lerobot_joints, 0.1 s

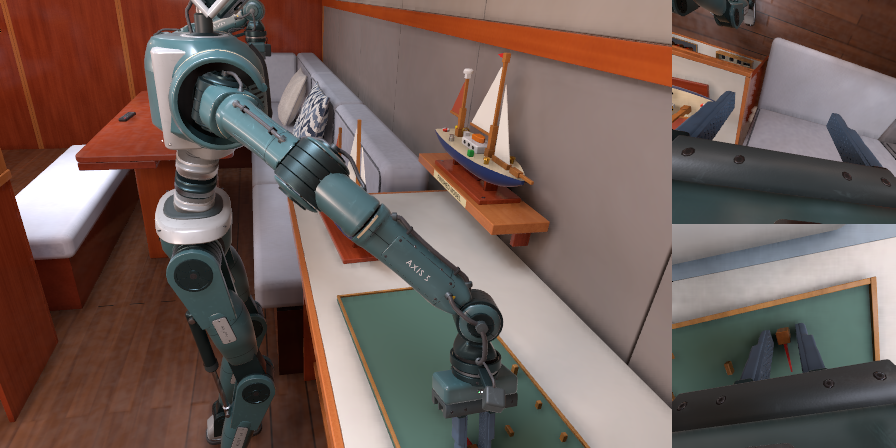R joints 75 70 -122 47 103 -48 -109, 371 -711 28, 0 -26 -97, -100 1 0, 28. L joints 89 123 -60 130 -69 111 -168, 174 458 360, 1 -1 -100, 0 100 -1, 110. Torso joints 484. Base. Camera 49 -1125 629, 22 87 -44, 97 -23 2
{"right_j1.pos": 74.9, "right_j2.pos": 69.7, "right_j3.pos": -121.5, "right_j4.pos": 47.4, "right_j5.pos": 103.2, "right_j6.pos": -47.7, "right_j7.pos": -109.3, "right_grip.pos": 26, "left_j1.pos": 88.5, "left_j2.pos": 122.6, "left_j3.pos": -59.5, "left_j4.pos": 130.5, "left_j5.pos": -68.8, "left_j6.pos": 110.8, "left_j7.pos": -167.8, "left_grip.pos": 100, "t1.pos": 483.9, "forward.pos": 0.0, "left.pos": 0.0, "turn_left.pos": 0.0}

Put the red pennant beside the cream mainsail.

{"right_j1.pos": 75.1, "right_j2.pos": 69.9, "right_j3.pos": -121.5, "right_j4.pos": 47.6, "right_j5.pos": 103.0, "right_j6.pos": -47.8, "right_j7.pos": -109.2, "right_grip.pos": 0, "left_j1.pos": 88.5, "left_j2.pos": 122.6, "left_j3.pos": -59.5, "left_j4.pos": 130.5, "left_j5.pos": -68.8, "left_j6.pos": 110.8, "left_j7.pos": -167.8, "left_grip.pos": 100, "t1.pos": 483.8, "forward.pos": 0.0, "left.pos": -0.2, "turn_left.pos": 0.0}
